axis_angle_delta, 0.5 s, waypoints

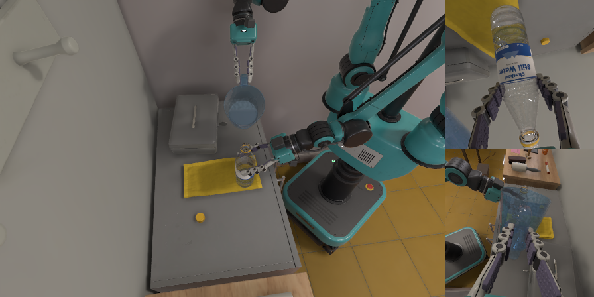R 460 -363 341, 48 54 -69, 75 -66 0, 22. L 608 -200 160, 73 -51 -45, 57 82 -1, 62. Camera 921 115 868, -34 -47 -81, -76 65 -6

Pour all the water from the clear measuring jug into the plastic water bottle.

right position: 0.4 0.5 0.8; rotation: -0.67 0.74 0.00 2.0; gripper: 0.0
left position: 0.1 0.0 0.0; gripper: 6.1
